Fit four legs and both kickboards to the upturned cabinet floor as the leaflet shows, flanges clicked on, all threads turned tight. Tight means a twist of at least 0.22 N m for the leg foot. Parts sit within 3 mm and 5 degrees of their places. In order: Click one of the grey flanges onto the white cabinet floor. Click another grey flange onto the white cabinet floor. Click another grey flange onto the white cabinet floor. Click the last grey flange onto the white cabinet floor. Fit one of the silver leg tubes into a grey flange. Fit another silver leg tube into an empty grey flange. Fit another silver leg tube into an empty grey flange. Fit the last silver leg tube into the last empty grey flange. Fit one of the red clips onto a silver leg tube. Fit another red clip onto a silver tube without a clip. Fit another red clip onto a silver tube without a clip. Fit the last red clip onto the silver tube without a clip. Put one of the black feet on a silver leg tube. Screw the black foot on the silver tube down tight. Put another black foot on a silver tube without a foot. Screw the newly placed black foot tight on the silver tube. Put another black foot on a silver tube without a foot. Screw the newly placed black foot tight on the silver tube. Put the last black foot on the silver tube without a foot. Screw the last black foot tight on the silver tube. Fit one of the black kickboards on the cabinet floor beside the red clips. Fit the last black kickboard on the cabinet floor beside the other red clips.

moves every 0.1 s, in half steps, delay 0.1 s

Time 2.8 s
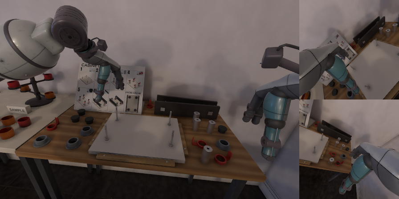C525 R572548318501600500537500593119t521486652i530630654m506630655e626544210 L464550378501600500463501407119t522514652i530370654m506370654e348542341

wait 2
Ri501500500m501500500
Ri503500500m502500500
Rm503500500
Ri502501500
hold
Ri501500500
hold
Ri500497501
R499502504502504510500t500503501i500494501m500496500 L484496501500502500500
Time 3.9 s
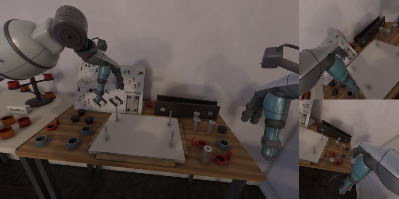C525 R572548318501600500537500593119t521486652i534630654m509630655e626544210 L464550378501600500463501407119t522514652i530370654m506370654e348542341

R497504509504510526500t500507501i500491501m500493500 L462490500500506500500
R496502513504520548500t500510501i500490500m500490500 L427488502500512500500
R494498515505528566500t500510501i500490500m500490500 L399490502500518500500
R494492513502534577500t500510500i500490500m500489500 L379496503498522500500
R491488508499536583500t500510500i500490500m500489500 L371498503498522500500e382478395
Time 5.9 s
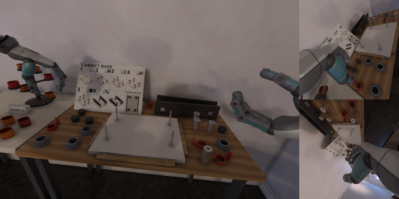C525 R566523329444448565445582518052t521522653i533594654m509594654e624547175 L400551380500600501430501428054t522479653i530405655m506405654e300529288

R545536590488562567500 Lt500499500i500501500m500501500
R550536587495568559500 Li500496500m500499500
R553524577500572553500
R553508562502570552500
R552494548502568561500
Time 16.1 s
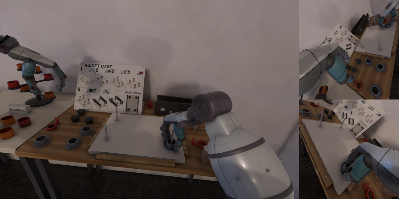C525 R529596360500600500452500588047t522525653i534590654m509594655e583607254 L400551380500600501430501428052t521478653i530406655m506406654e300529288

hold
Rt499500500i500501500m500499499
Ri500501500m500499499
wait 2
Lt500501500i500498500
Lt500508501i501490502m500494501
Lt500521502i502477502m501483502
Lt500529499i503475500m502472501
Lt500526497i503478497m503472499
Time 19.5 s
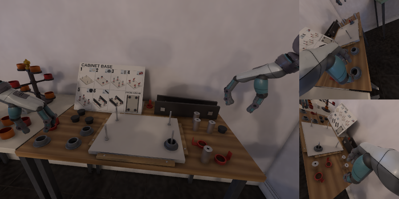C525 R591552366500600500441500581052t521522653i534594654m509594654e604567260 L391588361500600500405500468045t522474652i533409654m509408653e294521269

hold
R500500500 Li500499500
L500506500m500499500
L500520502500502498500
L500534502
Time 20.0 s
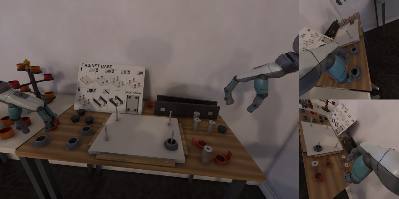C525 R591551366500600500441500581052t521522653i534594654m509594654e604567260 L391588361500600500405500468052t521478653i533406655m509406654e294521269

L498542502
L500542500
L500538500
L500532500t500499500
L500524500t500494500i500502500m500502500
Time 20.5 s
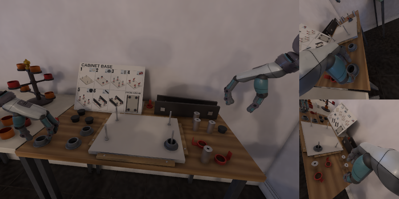C525 R591551366500600500441500581052t521522653i534594654m509594654e604567260 L391598361501600500405501469052t521478653i533406655m509406654e294522271

L502516500t500499500i500501500m500501500
Li500501500m500501500
hold
hold
Lt500496500i500503500m500503500
Lt500493500i500507500m500507500
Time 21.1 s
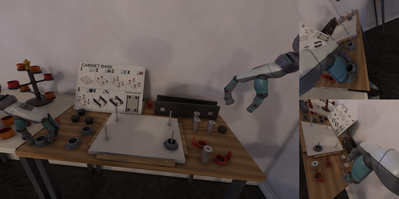C525 R591551366500600500441500581052t521522653i534594654m509594654e604567260 L391601361501600500405501469049t521476653i533407655m509407654e294522272

Lt500490500i500509500m500509500
Lt500498500i500510500m500503500
Lt500494499i500501500m500503499
Lt501481495i499504498m500508497
Lt503469491i498510496m499513495
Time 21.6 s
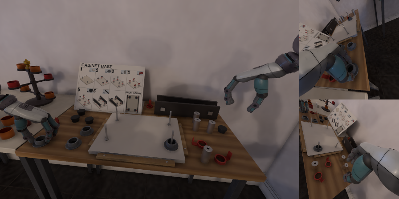C525 R591551366500600500441500581052t521522653i534594654m509594654e604567260 L391601361501600500405501469039t521472654i534415655m509411655e294522272

hold
L500502500t503477493i499514496m500509497
Lt503476493i499515496m500509497
Lt503473492i498517496m500511497
Lt503476493i498515497m500509497
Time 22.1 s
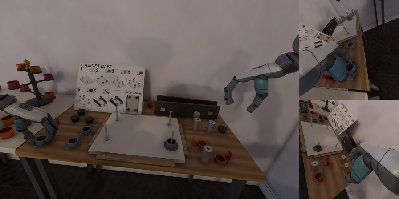C525 R591551366500600500441500581052t521522653i534594654m509594654e604567260 L391601361501600500405501469033t521468653i534413654m508415653e294522272

Lt503479494i498513497m500507497
L502498500t503474492i498515496m500510496
L511480502t503475493m500509497
L525456506t503479494i498513497m500508498
L553442514t503482495i498511497m500506498
L582440521
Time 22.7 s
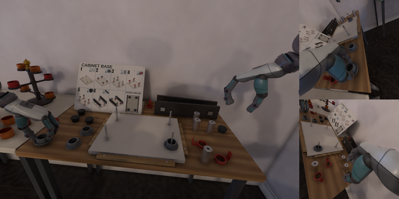C525 R591551367500600500441500581052t521522653i534594654m509594654e604567260 L393597362501600500405501469033t521468653i534413654m509415653e295523272

L604448530
L615454532
L619462534502498500500
L621466533e562556610
L623472533t502480495i499513497e573548612
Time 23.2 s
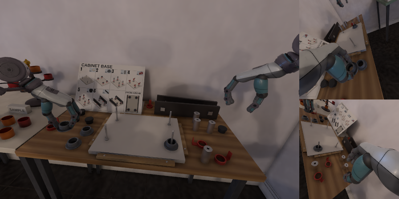C525 R591552367501600500441500581052t521522653i534594654m509594654e604567260 L418584368501600500405501468034t522468653i534412654m509415653e303535294

L623474533t502477494i498514497m500508498
L623480533t503474492i498516496m500510497
L623480533t503475493m500509497
L625482533t503475492m500510496
L625482533t503473492i498517496e605520588
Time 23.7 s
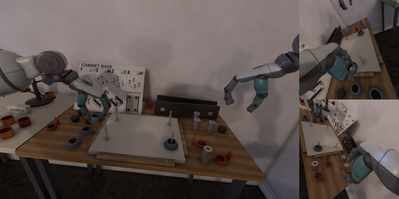C525 R591551367501600500441500581052t521522653i534594654m509594654e604567261 L449578377501600500405501468033t522468653i534412654m509415653e324546321

L625484533t503470491i498520495m500513496e608512582
L623486533e613508575
L625488533e616508568
L623490535e617506560
L625490533e618500554
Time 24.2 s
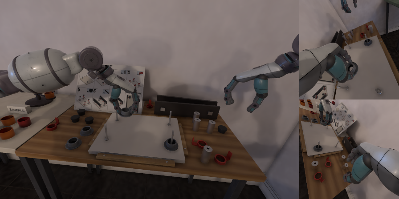C525 R591551366501600500441500581052t521522653i534594654m509594654e604567260 L481574385500600500405500468033t521468653i535414654m509416653e352550342

L625492533e617498546
L625492535e618494540
L623496535e619494534
L617498532e614492526
L606500530t505469490m499512496
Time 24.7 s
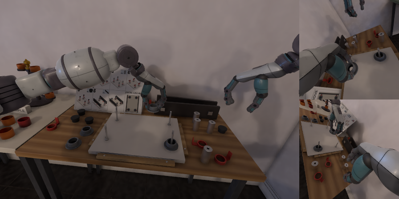C525 R591551366501600500441500581052t521522653i534594654m509594654e604567260 L512571393500600500405500468033t521468653i535414654m509416653e383549353

L583500523
L557506517
L528506510
hold
Lt504476493i497516496m500509497
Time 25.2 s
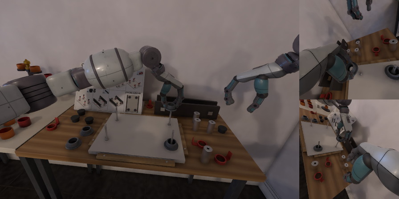C525 R591552366500600500441500581052t521522653i534594654m509594654e604567260 L532572398500600500405500468033t522468653i535414654m509416653e402548356

Lt503479495i497514497m500507498
hold
L502502498
L503504493
L503504491
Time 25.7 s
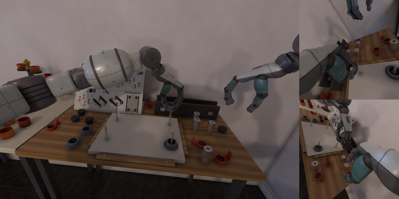C525 R591551366500600500441500581052t521522653i534594654m509594654e604567260 L532572398501600501405501468033t522469653i534413655m509416654e402548356

hold
L502500498
hold
hold
L500516500
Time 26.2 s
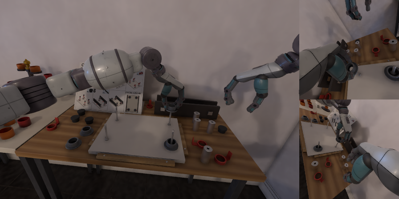C525 R591551366500600500441500581052t521522653i534594654m509594654e604567260 L532572397501600501405501468033t522469653i534413655m509416654e402548356

L500534498502500498500
L500558498
L500568500e489530494
L500574500e491530493
L500570502e493530493
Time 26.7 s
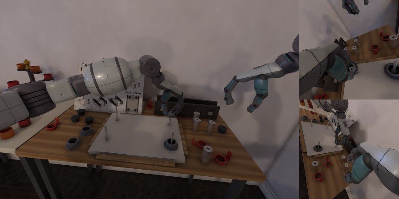C525 R591551366500600500441500581052t521522653i534594654m509594654e604567260 L532582397502600501405502468033t522469653i534413655m509416654e400554355

L500562500
L500548500
L498534500
L498526500
L500524500t502477493i498515496
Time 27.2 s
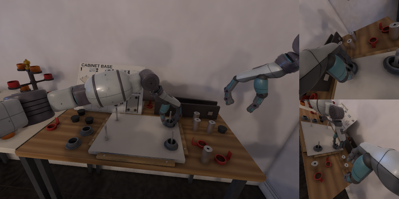C525 R591551367500600500441500581052t521522653i534594654m509594654e604567260 L532596397502600501405502468033t522469653i534413655m509416654e399560354

L500530500t503474492i498517496m500509497
L500532502t503470490i498516496m500512495
Lt503468490i498516496m500512495
hold
hold
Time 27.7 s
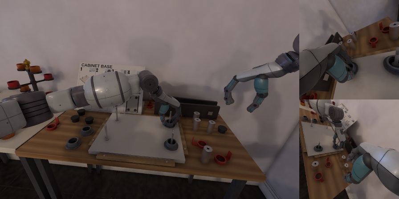C525 R590551366501600500441500581052t521522653i534594654m509594654e604567260 L532596397504600502405504468033t522469653i534414654m509417653e399561353

L500516500
L502504502t502476493i498512497m500509497
L502502502t501492498i499504499m500503499
Lt500501500i500499500m500499500
hold
Li500499500m500499500
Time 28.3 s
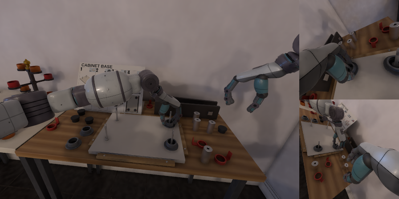C525 R591551366500600500441500581052t521522653i534594654m509594654e604567260 L532596397503600501405503468036t522471653i534413654m509416653e399561354

Lt500500499i500499500m500499500
Lt500502500i500497500m500497500
Lt500506500i500494500m500493500
Lm500492501
Li500498500m501492501
Lt499500500i500501500
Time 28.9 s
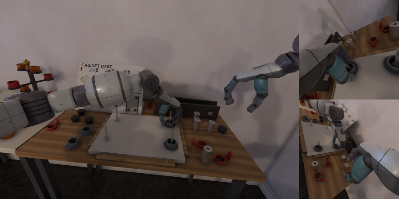C525 R591551366500600500441500581052t521522653i534594654m509594654e604567260 L532596397502600502405502468047t522476653i534407654m509410653e400561354

Lt500499500m500500501
hold
Lm500503500
hold
hold
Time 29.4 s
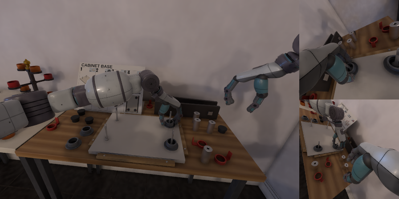C525 R591551366500600500441500581052t521522653i534594654m509594654e604567260 L532596397502600501405502468048t521476653i534408654m509408654e400561354

L500472500
L500440500e501466508
L500404500e506448511
L493390497t500502500i500498500m500497500e504442512
L470388493500494500500e481446507
L440404489500488500500e450454502
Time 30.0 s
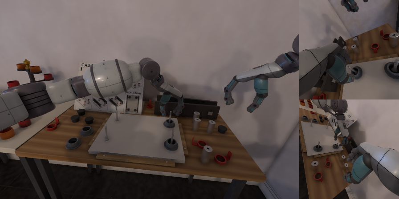C525 R591551366500600500441500581052t521522653i534594654m509594654e604567260 L532580397502600502405502468048t521476653i534407654m509408654e400552355

L402438485498480500500
L379472479498476502500
L367502479498474502500
L369512477498474500500e373500464
L369522477498474500500
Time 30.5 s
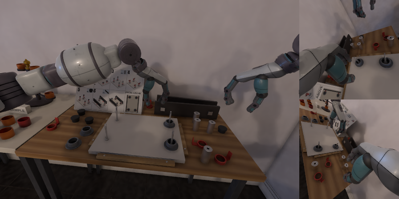C525 R591551367500600500441500581052t521522653i534594654m509594654e604568260 L508566393502600502412502453051t521478653i534406654m509405654e378547353

L371524476498476502500
L371530476496476503500
L371532478496476503500
L371536478498474502500e388494431
L373538478498474502500e386488423
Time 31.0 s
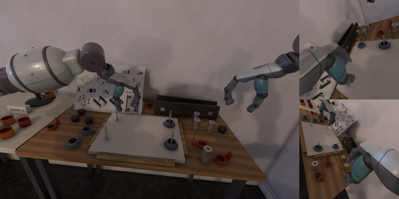C525 R591551366500600500441500581052t521522653i534594654m509594654e604567260 L476572387501600501424502435051t521478653i534406654m509405654e347548339

L375540478498476500500
L375540478498476500500
L381542481498476502500
L392540481498478502500
L417536485498484500500
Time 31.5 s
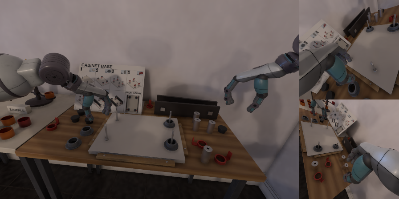C525 R591551366500600500441500581052t521522653i534594654m509594654e604567260 L444582382501600501440502420051t521478653i534406654m509405654e321545318

L442528489498490500500
L471516495498494502500
L490506500
L500502500
hold
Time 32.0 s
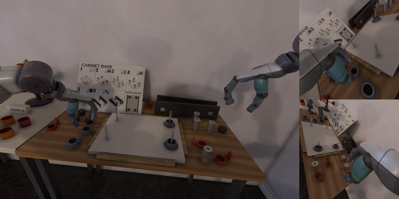C525 R591551366500600500441500581052t521522653i534594654m509594654e604567260 L431588379500600500448501415052t521478653i534406654m509405654e312542308

hold
L498516502
L499536504500502498500
L498550502
L500548502t500499500i499501500m500502500
